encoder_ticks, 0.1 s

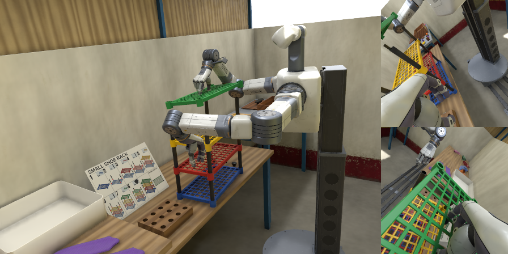R joints 79 20 -41 97 82 -99 0, 510 -18 531, 0 0 -100, 35 94 0, 32, tips 14 14 123, 16 76 125, 6 45 62, -10 43 56, -22 42 51. L joints 87 82 -85 87 126 -96 -95, 421 449 360, 0 0 -100, 23 97 0, 34, tips 15 -22 124, 24 -71 125, 6 -71 125, -10 -41 66, -21 -39 59. Torso joints 707. Base. Camera 50 1474 848, 33 -89 -30, -94 -32 -10
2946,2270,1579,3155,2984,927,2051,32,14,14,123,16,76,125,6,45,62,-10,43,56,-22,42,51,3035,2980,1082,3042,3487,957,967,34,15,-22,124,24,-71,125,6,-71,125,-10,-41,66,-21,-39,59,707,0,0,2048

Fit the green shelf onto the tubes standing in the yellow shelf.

2935,2230,1563,3129,2996,941,1985,17,16,31,121,17,61,123,6,45,62,-11,42,56,-21,41,52,3036,2980,1082,3044,3487,958,967,34,15,-22,124,24,-71,125,6,-72,125,-10,-41,66,-21,-39,59,707,0,0,2048
